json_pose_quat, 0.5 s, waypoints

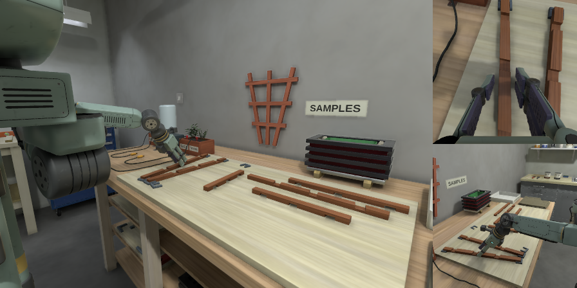R 685 296 50, 58 12 -80, 22 -98 1, 37. Base. Camera 144 -514 311, 68 70 -19, 71 -70 -2
{"arm": {"position": [0.685, 0.296, 0.050], "rotation": [0.030, -0.944, -0.108, -0.312], "gripper": 0.037}, "base": [0.000, 0.000, 0.000]}

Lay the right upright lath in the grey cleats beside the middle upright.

{"arm": {"position": [0.692, 0.247, 0.100], "rotation": [0.006, -0.949, -0.023, -0.314]}}
